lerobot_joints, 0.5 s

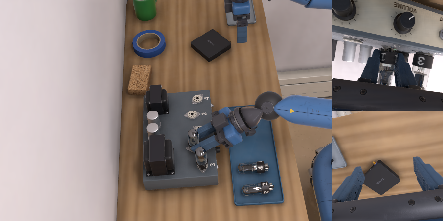R joints 10 15 99 0 -114 -10, 505 -289 118, 0 0 -100, 0 100 0, 94. L joints -19 10 77 -44 -35 51, 669 110 86, 89 12 -45, -14 99 0, 31. Torso joints 723. Camera 636 885 1217, 8 -62 -78, -99 2 -11
{"right_j1.pos": 9.8, "right_j2.pos": 14.8, "right_j3.pos": 99.0, "right_j4.pos": 0.0, "right_j5.pos": -113.8, "right_j6.pos": -9.8, "right_grip.pos": 100, "left_j1.pos": -18.6, "left_j2.pos": 10.1, "left_j3.pos": 77.1, "left_j4.pos": -44.0, "left_j5.pos": -34.8, "left_j6.pos": 51.1, "left_grip.pos": 32, "t1.pos": 723.4}

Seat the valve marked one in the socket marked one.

{"right_j1.pos": 9.7, "right_j2.pos": 15.1, "right_j3.pos": 98.6, "right_j4.pos": 0.0, "right_j5.pos": -113.8, "right_j6.pos": -9.8, "right_grip.pos": 100, "left_j1.pos": -18.4, "left_j2.pos": 10.5, "left_j3.pos": 75.6, "left_j4.pos": -42.6, "left_j5.pos": -34.8, "left_j6.pos": 50.5, "left_grip.pos": 0, "t1.pos": 722.3}
